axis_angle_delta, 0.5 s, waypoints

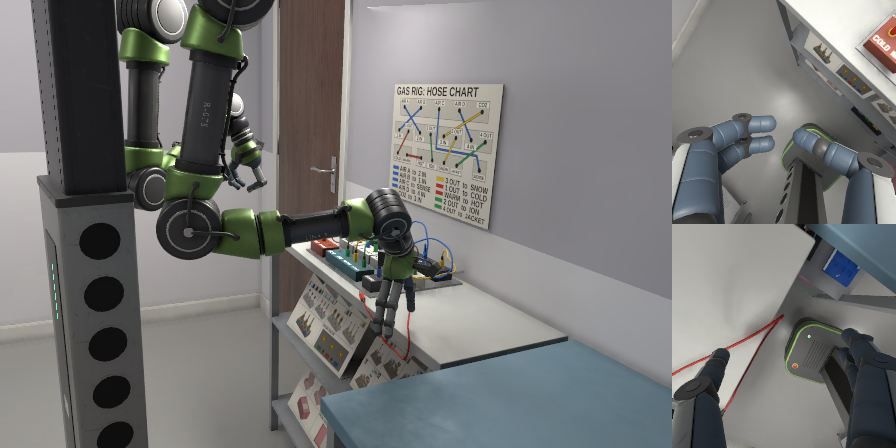R 395 -293 901, 1 -2 -100, -91 -42 0, 124, tips 0 -71 147, 12 70 148, -12 69 148. L 358 341 1058, 11 33 -94, 48 -84 -24, 16, tips 0 17 130, 12 -16 131, -12 -16 130. Base. Camera -279 -1016 1334, 56 79 -24, 82 -57 3

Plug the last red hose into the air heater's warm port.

right position: 0.2 0.5 1.9; rotation: -0.65 -0.05 0.76 8.5; gripper: 10.9; thumb: 0.0 0.8 -0.1; index: 0.0 -0.9 -0.1; middle: 0.0 -0.8 -0.2
left position: 0.0 0.0 0.0; gripper: 1.6; thumb: 0.0 0.0 0.0; index: 0.0 0.1 0.0; middle: 0.0 0.1 0.0
base: 0.0 0.0 0.0
